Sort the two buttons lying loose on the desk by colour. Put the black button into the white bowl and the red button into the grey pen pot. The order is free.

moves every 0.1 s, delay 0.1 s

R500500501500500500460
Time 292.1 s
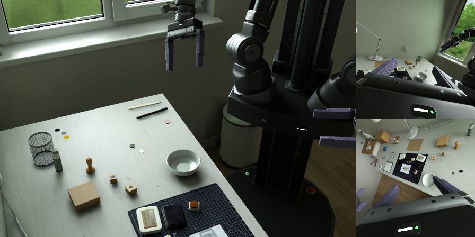C537 R509669543497573432424542549110e591606614 L597673471401507515515499599110e695614517

R499504504500500501460
R498510508501499502460
R496518515502499503460 L500499501
R495527522502498504460
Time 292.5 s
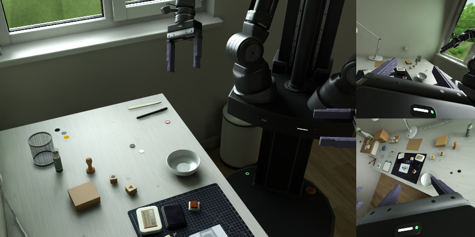C537 R509672545496574433423540549090e591607615 L597673471401507515515499599110e695614517

R493533527503498505460
R492539531504498506463
R492541533504497507500
R492542534504497507500
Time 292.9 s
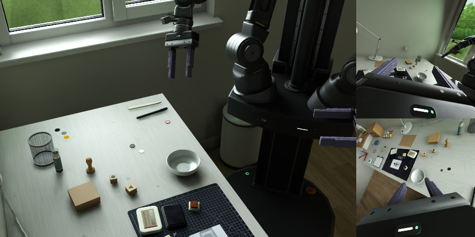C537 R506687558492576435418532548054e590606616 L597673471401507515515499599110e695614517

R492542534504498507500
R492542533504498507500
R491542534505497507500e477499510
R491542534505497506500e474501512
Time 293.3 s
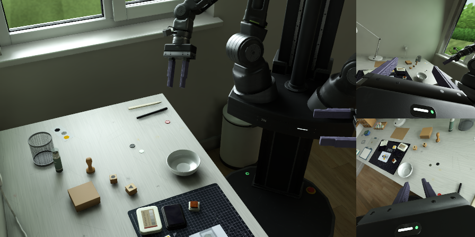C537 R503706572486578439413521545040e583605618 L597673471401507515515499599110e695614517

R491542533505498507500e472503513
R491543531505498507500e470506516
R491544526505498507500e468511521
R490544520504498506500e469517525
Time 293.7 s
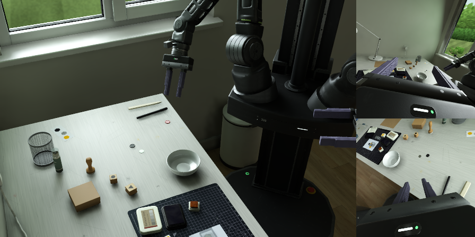C537 R500725586481580443410509543040e570607625 L597673471401507515515499599110e695614517

R492539512504498505500
R494532504503499504500
R496523499503500502500
R498515497502500501500
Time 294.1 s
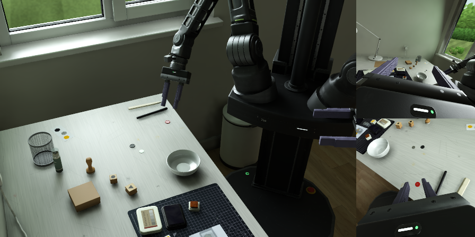C537 R496741590477580445408501540040e559616637 L597673471401507515515499599110e695614517

R499508498
R500503499 L500500500
hold
hold
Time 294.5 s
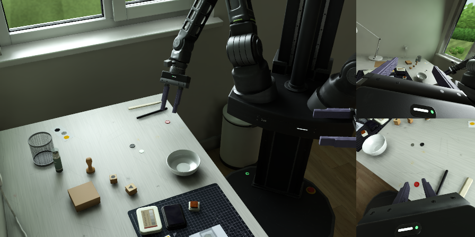C537 R496744589476581446408500540040e556619640 L597673471401507515515499599110e695614517

hold
R499504499
R499509497
R498515494
R498520493
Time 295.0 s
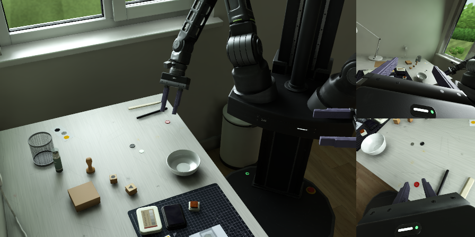C537 R496746589477581446408500540040e555620641 L597673471401507515515499599110e695614517

R498519493
R498515494
R498510497
R499506498
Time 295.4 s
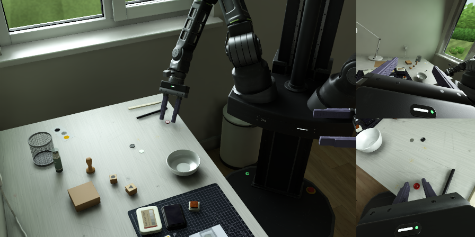C537 R495754586476581446408500540040e549628646 L597673471401507515515499599110e695614517

R500502498
hold
hold
hold
hold
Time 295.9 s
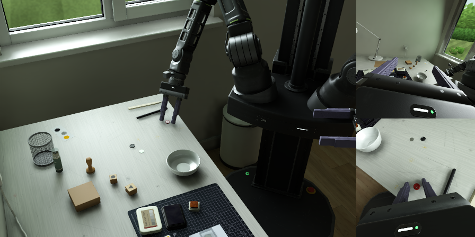C537 R495755586476581446408500540040e548628646 L597673471401507515515499599110e695614517

R500500500499500500460
R500501500
R500501500500500500500
hold
hold
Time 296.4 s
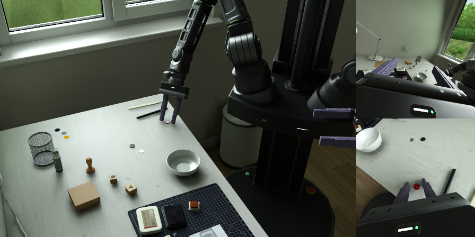C537 R495755585476580445408500540035e549628647 L597673471401507515515499599110e695614517

hold
hold
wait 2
R501500500
R502495502
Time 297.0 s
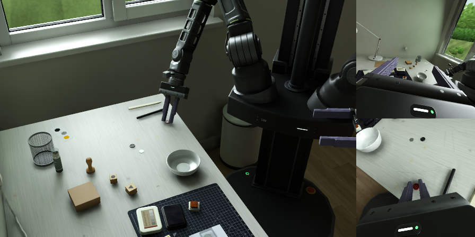C537 R495755586476580446408500540020e549628646 L597673471401507515515499599110e695614517

R502487504
R500476506500501500500
R498467506500503500500
R493463501500504500500
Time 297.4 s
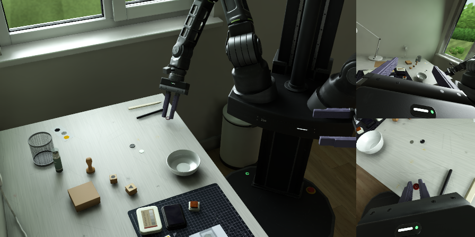C537 R495749587476581446409500541020e552622643 L597673471401507515515499599110e695614517

R485463493500505500500
R475467483499506500500
R467472474499507500500
R462477468499508500500
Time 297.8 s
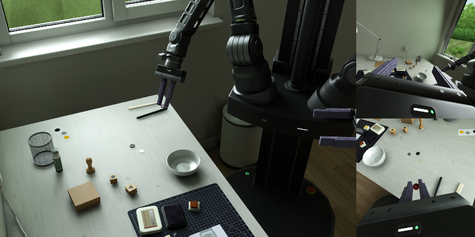C537 R488734585473581449412501548020e557611630 L597673471401507515515499599110e695614517

R461483465500508501500
R459486465500508501500
R458487466500508501500
R456489468500509500500
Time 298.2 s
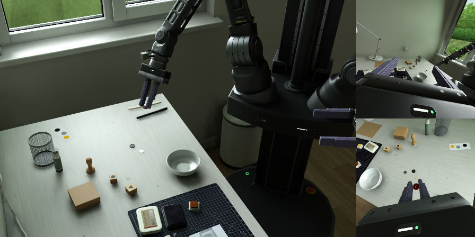C537 R471726571468582453418501558020e547607619 L597673471401507515515499599110e695614517

R456491471500510500500e472498464
R461494476500508501500
R468495482500507501500
R469493485500507501500e489498431
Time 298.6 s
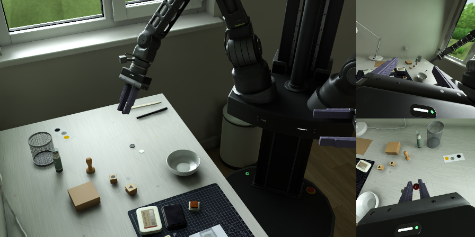C537 R453723558462582457426501567020e534605603 L597673471401507515515499599110e695614517

R462493483500508501500e488506432
R455496481500510500500
R450498480500511500500
R449498481501512501500
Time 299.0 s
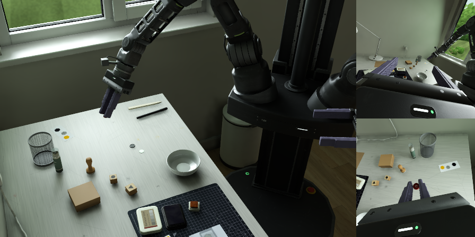C537 R436720551458583463435501576020e528608573 L597673471401507515515499599110e695614517

R448498482501513501500
R448498483500513501500
R448499484500512501500
R447498485500512501500
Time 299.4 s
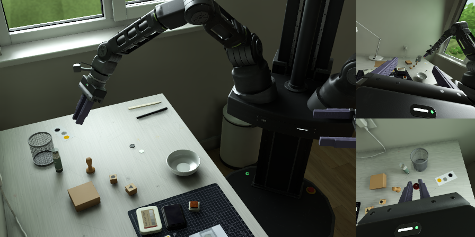C537 R413721542452583472450501587020e518622553 L597674471401507515515499599110e695614517

R449498485500512501500
R451500486500511501500
R460504489500509501500
R470508492500507501500
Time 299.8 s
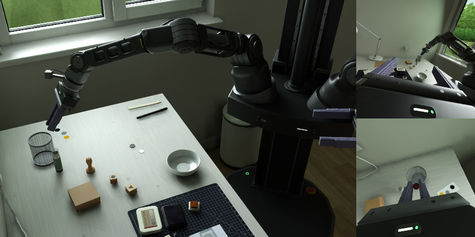C537 R391722536449584481466501594020e507643546 L597673471401507515515499599110e695614517

R481507496
R490506499500502502500
R496503500500501501500
hold
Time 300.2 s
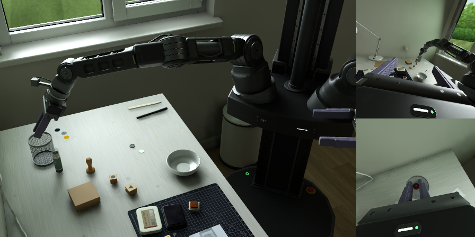C537 R382727533448584484472500596020e501656548 L597673471401507515515499599110e695614517

hold
hold
hold
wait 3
R501497502
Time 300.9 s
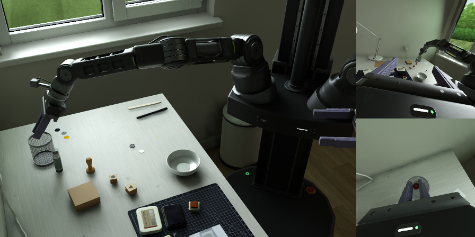C537 R381727533448584485472500596020e500657549 L597673471401507515515499599110e695614517

hold
R501497501
hold
hold
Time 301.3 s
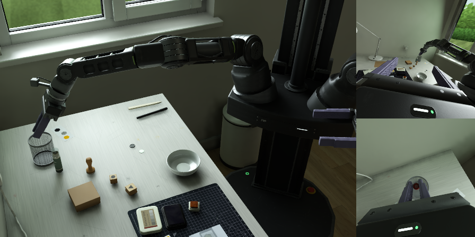C537 R381727533448584485472500596020e500656549 L597673471401507515515499599110e695614517

R502504501
R502511501
R502518500500500499500
R501522500501500498500
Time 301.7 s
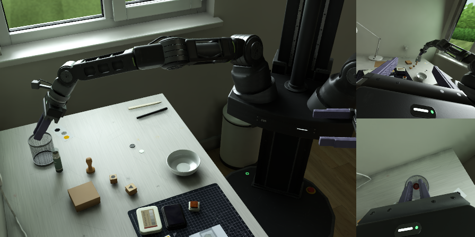C537 R381730533448584485472500596020e500657548 L597673471401507515515499599110e695614517

R499520500
R497515499500500499500
R497509499
R498505500
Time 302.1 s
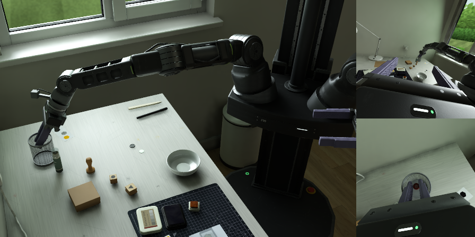C537 R381738533450585486472500596020e498664550 L597673471401507515515499599110e695614517

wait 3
R501499501500500500510
R501499501500500500504
hold
hold
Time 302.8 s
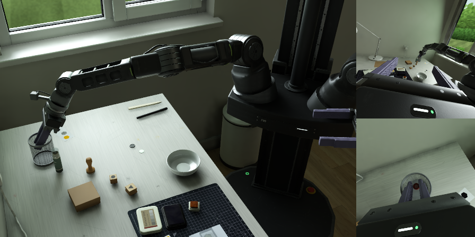C537 R380739533450585486472500596020e497666552 L597673471401507515515499599110e695614517

hold
hold
hold
hold
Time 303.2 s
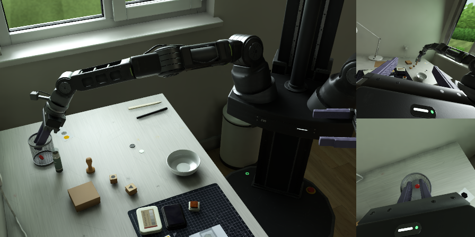C537 R380739533450585486472500596024e497666552 L597673471401507515515499599110e695614517

hold
R501498501
R504491501
R506483502500500501500
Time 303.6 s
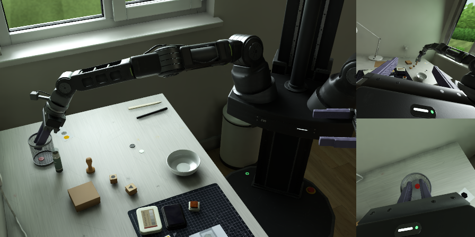C537 R380739533450585486472500596024e497666552 L597673471401507515515499599110e695614517

R505473502499500502500e509481490
R504467502499500502500
R506468502500501502500
R511474503
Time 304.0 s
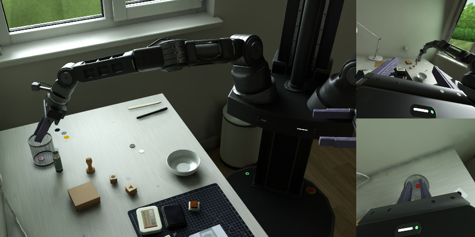C537 R382729533448584485472500596024e501657548 L597673471401507515515499599110e695614517

R520484505500502500500
R530493508500503500500
R540501509500503500500
R546505511500503499500
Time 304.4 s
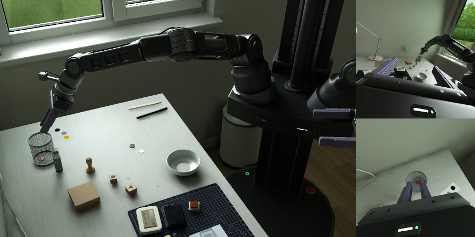C537 R390722535447583486475500597024e509645543 L597673471401507515515499599110e695614517

R549506512500503499500
R551506512501503499500e532470496
R551507512501503499500e531472499
R550507512500503499500e528472505
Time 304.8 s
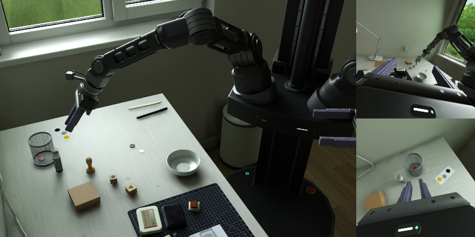C537 R411724539446584488479500598024e523629540 L597673471401507515515499599110e695614517

R550507512500503499500e526472511
R550506512501504499500e525473517
R550506512501504499500e521473524
R548507512500503500500e513473536
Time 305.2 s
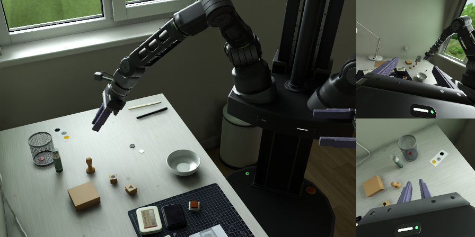C537 R433727544446584491484500599024e534616546 L597674471401507515515499599110e695614517

R544509513500503499500e499475555
R540510512500503499500e490482561
R535511509500503499500e489492547
R530515507500503500500e491499523
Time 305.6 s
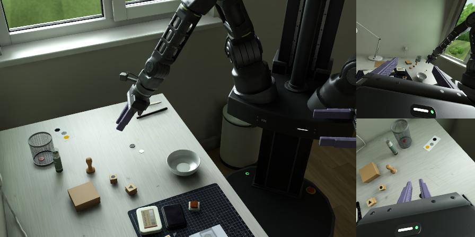C537 R453731548447584494488500599024e536605570 L597673471401507515515499599110e695614517

R523520507e491504503
R512522505500502500500e488508490
R504521503
R500516501500501499500
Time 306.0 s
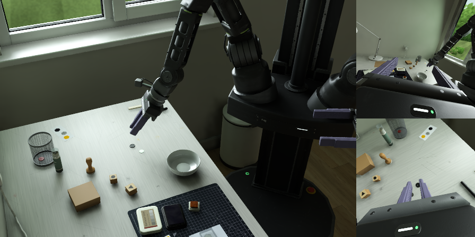C537 R463739551446584496492500600024e531606574 L597673471401507515515499599110e695614517

R499509500
R499504501
hold
hold
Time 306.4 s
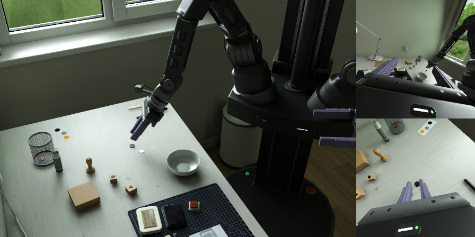C537 R463744551447585496493500600024e528609570 L597673471401507515515499599110e695614517

hold
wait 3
R500500500
hold
hold
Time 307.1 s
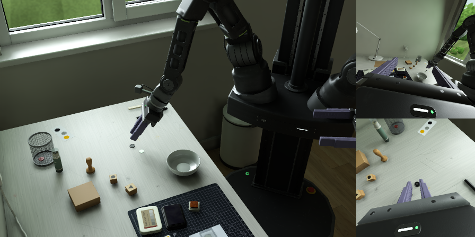C537 R463744551447585496493500600024e528609570 L597673471401507515515499599110e695614517

R499504501500500500516
R497509501
R495515501e485511495
R495518500e481514497
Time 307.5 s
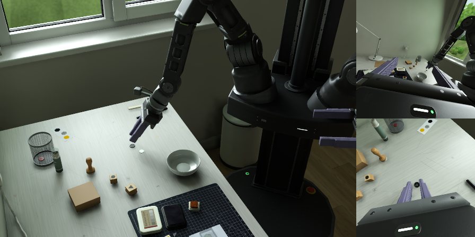C537 R462747551447585496493500600024e526610568 L597673471401507515515499599110e695614517

R495517500e482514498
R496514500e485511500
R497509500e489508502
R498505501
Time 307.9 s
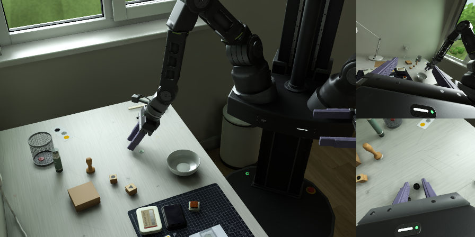C537 R460755550447585497493500600040e518616567 L597673471401507515515499599110e695614517

hold
hold
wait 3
R499502501500500500460
hold
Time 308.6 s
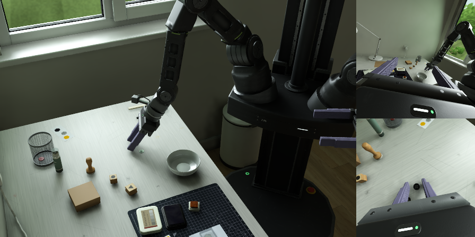C537 R459755550447585496493500600040e517617568 L597673471401507515515499599110e695614517

hold
hold
hold
hold
